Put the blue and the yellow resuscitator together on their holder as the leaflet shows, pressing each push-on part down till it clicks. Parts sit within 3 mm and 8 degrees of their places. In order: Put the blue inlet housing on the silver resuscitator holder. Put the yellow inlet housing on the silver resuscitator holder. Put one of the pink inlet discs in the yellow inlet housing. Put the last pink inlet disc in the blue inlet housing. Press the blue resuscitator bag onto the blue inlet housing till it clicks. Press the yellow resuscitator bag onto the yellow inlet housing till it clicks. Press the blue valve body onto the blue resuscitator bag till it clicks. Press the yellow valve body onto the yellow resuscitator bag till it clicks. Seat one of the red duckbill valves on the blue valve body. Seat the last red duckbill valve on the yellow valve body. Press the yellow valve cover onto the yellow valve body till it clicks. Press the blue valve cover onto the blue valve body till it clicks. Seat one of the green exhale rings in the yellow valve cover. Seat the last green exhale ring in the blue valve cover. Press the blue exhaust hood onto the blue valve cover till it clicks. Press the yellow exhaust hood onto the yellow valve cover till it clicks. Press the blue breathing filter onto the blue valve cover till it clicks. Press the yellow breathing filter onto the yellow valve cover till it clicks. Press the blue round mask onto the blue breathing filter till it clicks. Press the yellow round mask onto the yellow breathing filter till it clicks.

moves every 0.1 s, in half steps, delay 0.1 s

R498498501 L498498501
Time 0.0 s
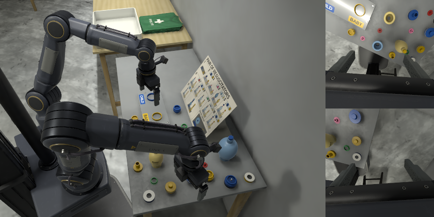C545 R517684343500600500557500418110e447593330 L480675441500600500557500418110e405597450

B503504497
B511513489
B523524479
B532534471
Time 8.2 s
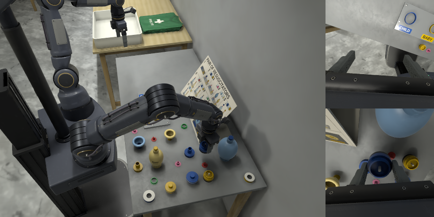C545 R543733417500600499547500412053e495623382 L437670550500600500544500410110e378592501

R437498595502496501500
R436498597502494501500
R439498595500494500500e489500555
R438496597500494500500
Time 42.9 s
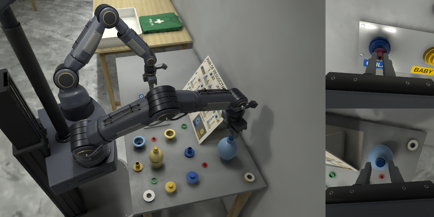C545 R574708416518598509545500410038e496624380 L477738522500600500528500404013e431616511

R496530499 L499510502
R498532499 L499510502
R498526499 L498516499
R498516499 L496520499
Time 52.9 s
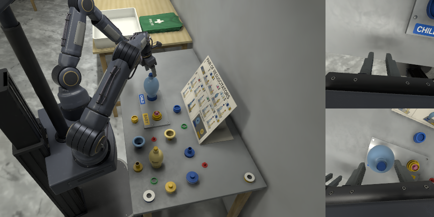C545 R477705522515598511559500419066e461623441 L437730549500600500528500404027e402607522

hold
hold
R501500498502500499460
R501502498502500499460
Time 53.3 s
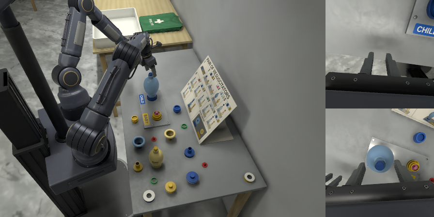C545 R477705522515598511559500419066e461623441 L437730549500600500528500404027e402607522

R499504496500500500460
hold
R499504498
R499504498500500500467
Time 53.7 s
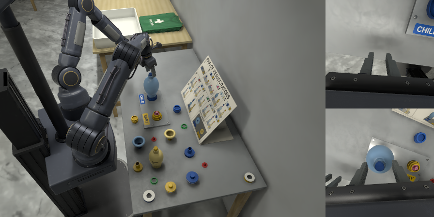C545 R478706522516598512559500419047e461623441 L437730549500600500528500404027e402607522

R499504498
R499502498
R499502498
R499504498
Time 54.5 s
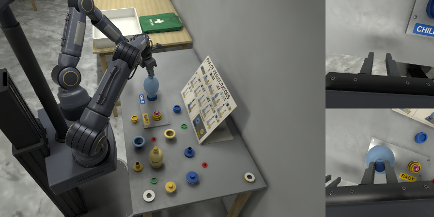C545 R477707522516598512559500419022e461624442 L437730549500600500528500404027e402607523

R499528496 L500498500
R499524496500500500512
R499514496
R499504496
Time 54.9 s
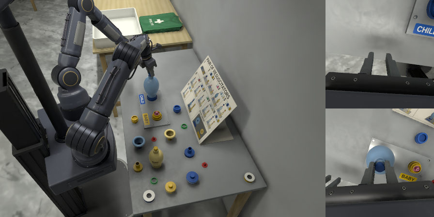C545 R477708522516598513559501419022e461624442 L437730549500600500528500404027e402607523

R499498496
R499494496
R499494498500500500500
hold
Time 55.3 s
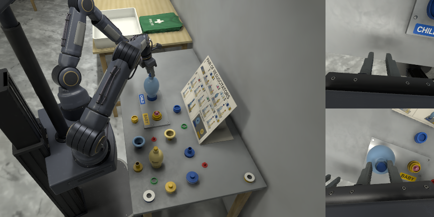C545 R477707522516598512559500419034e461624441 L437730549500600500528500404027e402607522

hold
hold
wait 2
R499486496
R499472496
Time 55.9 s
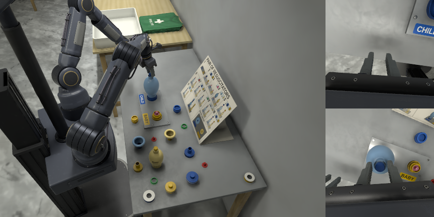C545 R477707522516598512559500419034e461624442 L437730549500600500528500404027e401607522

R500456492
R501450482
R502450461
R504456439
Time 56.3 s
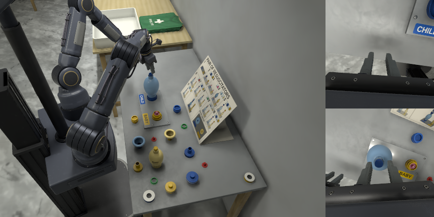C545 R478699521516598512559500419034e460620439 L437730549500600500528500404027e402607522

R507468415499502502500
R507480398499504502500
R509494391498504501500
R509502391498504501500
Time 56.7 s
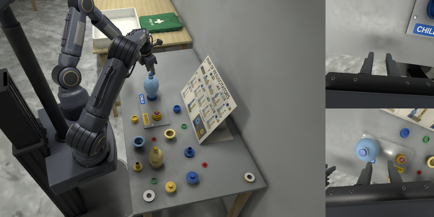C545 R479693505515598512558501419034e462608424 L437730549500600500528500404027e402607522

R508512388498506501500
R507518390497506503500
R507524390497506503500
R509526392497506503500
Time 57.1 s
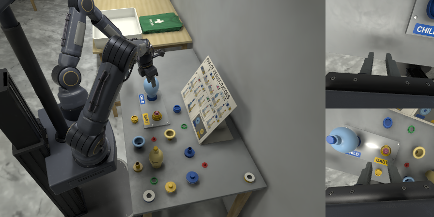C545 R481695483515598510555500417034e462600408 L437730549500600500528500404027e402607523

R507528392498506501500
R507528390498506501500e502486432
R509526391499508504500
R509524392499508504500
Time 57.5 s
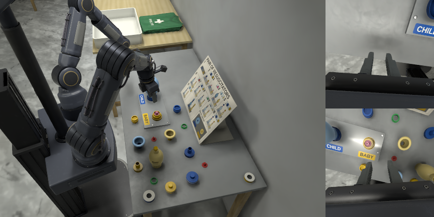C545 R483701461514599508552500414034e462596394 L437730549500600500528500404027e402607523

R509524392498506501500
R507524392498504501500
R507526392498504501500
R507526392499504502500
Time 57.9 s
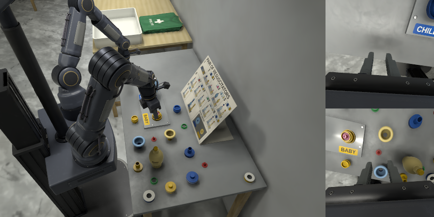C545 R485706439512599507548500412034e460594381 L437730549500600500528500404027e402607523

R508528394499504502500
R507526396498504501500
R505522412
R505518427
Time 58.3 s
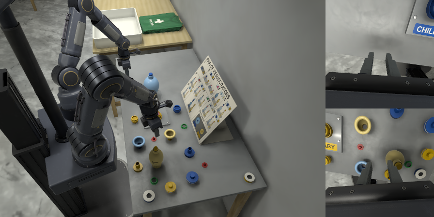C545 R487712417511599506546500411034e456593370 L437730549500600500528500404027e402607523

R503512449500502500500
R503506468
R498502483
hold
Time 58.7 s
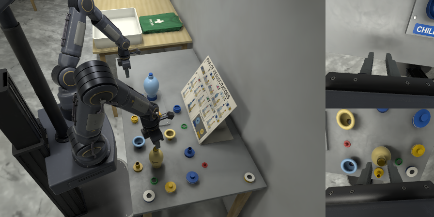C545 R488715406511599506545500410034e454593365 L437730549500600500528500404027e402607523

hold
hold
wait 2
R500500500
hold
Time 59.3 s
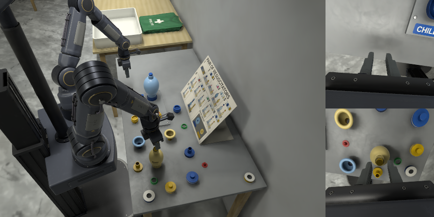C545 R488715405511599505545500410034e454593365 L437730549500600500528500404027e402607523

hold
R498500499
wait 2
R498508499
R498518499
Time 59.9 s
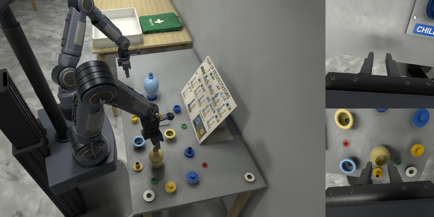C545 R488715405511599506545500410034e454593365 L437730549500600500528500404027e402607523

R496530499
R499534498
R499528498
R499516498
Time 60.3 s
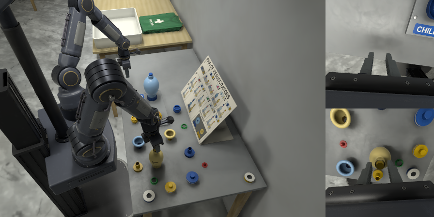C545 R488721405511599505545500411034e460594370 L437730549500600500528500404027e402607523

hold
R498502499
hold
R499500498500500500482
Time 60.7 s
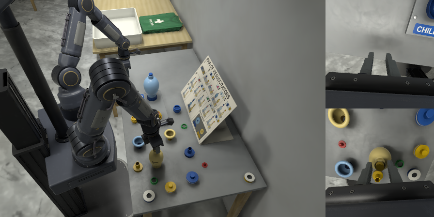C545 R487723405511599506545500410034e462595371 L437730549500600500528500404027e402607523

hold
hold
hold
hold
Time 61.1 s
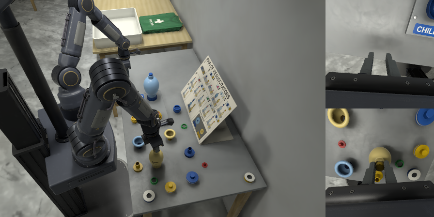C545 R487723405511599505545500410018e462595371 L437730549500600500528500404027e402607523

hold
R498498499500500500496
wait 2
R500490500
R500478500
R500462508
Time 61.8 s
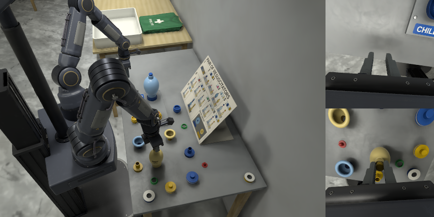C545 R488722405511599505544500410017e461595371 L437730549500600500528500404027e402607523

R497450518
R498442539500498500500
R498440560
R498444582500496500500
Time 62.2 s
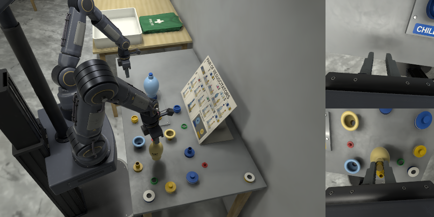C545 R487711411511599505545500411016e454593366 L437730549500600500528500404027e402607523

R497452596500494500496
R496460607500492500509
R497468609502490501500
R498472607502490501500
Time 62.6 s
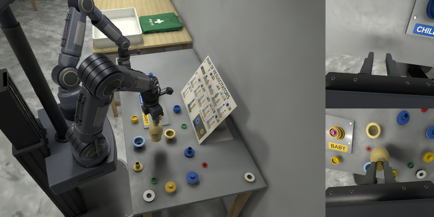C545 R487702432511599505549499413016e456593373 L437730549500600500528500404027e402607523

R498474607500490500500
R497478611500490500500
R497486609502490499500
R498496607502492499500
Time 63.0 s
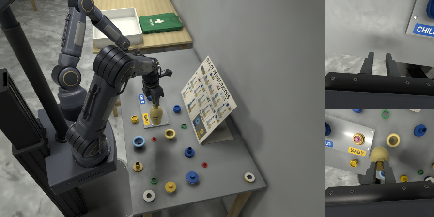C545 R487697455510599506555499417016e462595387 L437730549500600500528500404027e402607523

R497506603500494500500
R497520586500496500500
R498530570502496499500
R498536545
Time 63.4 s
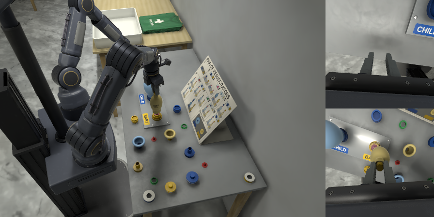C545 R486700475509599506559499419016e467601404 L437730549500600500528500404027e402607523

R499538527
R499530510
R499520502
R499508498
